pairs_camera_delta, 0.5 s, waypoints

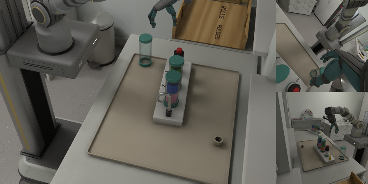R 96 -252 1234, 13 73 67, -98 0 19, 63, tips 13 1 105, 20 77 106, 5 77 105. Base. Camera 969, 0 -71 -70

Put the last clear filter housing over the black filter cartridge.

position x=-39 y=-33 z=+58 rotation rx=-1.0 ry=-38.8 rz=-32.7 grip=-1 thumb thumb_x=+0 thumb_y=+0 thumb_z=-1 index index_x=+0 index_y=+0 index_z=+0 middle middle_x=+0 middle_y=+0 middle_z=+0 | base forward=+0 left=+0 turn_left=+0.0
